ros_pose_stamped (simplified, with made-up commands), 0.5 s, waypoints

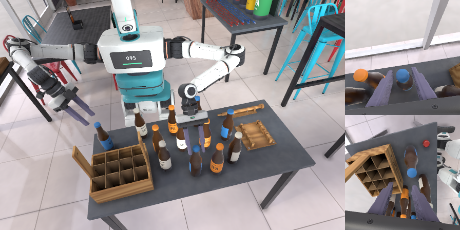R 421 -191 295, 7 42 -91, -99 17 0, 48. L 563 294 209, 56 11 -82, 19 -98 0, 48. Base. Camera 1031 239 936, -68 -5 -73, 1 100 -7
right_pose: {position: {x: 0.4206, y: -0.1908, z: 0.2947}, orientation: {x: -0.628, y: 0.747, z: 0.142, w: 0.165}}
right_gripper: {position: 0.0485}
left_pose: {position: {x: 0.5630, y: 0.2940, z: 0.2088}, orientation: {x: -0.950, y: -0.090, z: -0.297, w: 0.027}}
left_gripper: {position: 0.0478}
base: {forward: 0.0000, left: 0.0000, turn_left: 0.000}

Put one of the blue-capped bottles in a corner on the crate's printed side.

right_pose: {position: {x: 0.4179, y: -0.1896, z: 0.2910}, orientation: {x: -0.630, y: 0.743, z: 0.147, w: 0.170}}
left_pose: {position: {x: 0.5632, y: 0.2938, z: 0.2169}, orientation: {x: -0.950, y: -0.090, z: -0.297, w: 0.028}}
left_gripper: {position: 0.0000}
base: {forward: 0.0000, left: -0.0001, turn_left: 0.000}
